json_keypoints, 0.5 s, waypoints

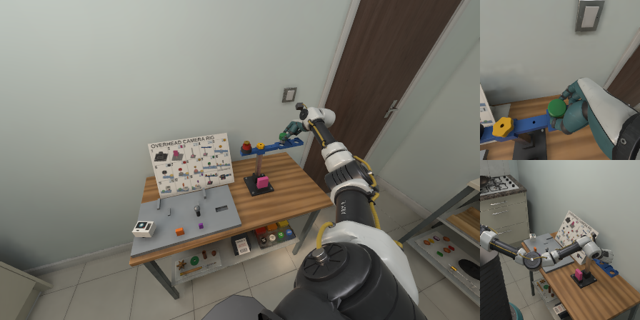R 477 -734 302, 45 35 -82, 62 -79 0, 22, tips 15 20 124, 15 70 125, 6 45 63, -10 43 56, -22 42 51. Base. Head -41 36. Camera 72 -65 710, 59 -53 -61, -66 -75 2
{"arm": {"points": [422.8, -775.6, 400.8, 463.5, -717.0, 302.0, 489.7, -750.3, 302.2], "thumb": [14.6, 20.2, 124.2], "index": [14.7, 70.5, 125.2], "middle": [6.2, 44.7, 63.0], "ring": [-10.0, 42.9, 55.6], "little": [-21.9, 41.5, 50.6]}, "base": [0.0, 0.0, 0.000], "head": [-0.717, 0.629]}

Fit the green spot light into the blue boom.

{"arm": {"points": [422.3, -774.6, 399.6, 467.8, -722.1, 300.8, 484.5, -743.3, 300.9], "thumb": [16.8, 43.8, 118.2], "index": [18.1, 47.5, 118.3], "ring": [-10.1, 43.1, 55.5], "little": [-21.3, 41.1, 50.8]}, "base": [0.1, -0.1, 0.000], "head": [-0.715, 0.629]}
